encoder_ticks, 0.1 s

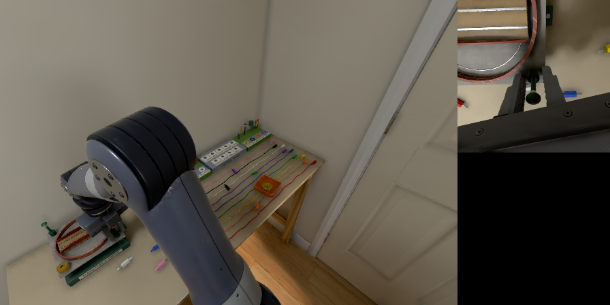R joints -17 30 89 0 60 0, 479 130 861, 1 0 -100, 30 -95 0, 26. Torso joints 390. Base. Camera 6 97 1428, 59 -52 -62, -66 -75 0
1854,2392,3060,2050,2734,2044,26,390,0,0,2048

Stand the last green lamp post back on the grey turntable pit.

1854,2392,3059,2051,2736,2044,26,390,0,0,2048
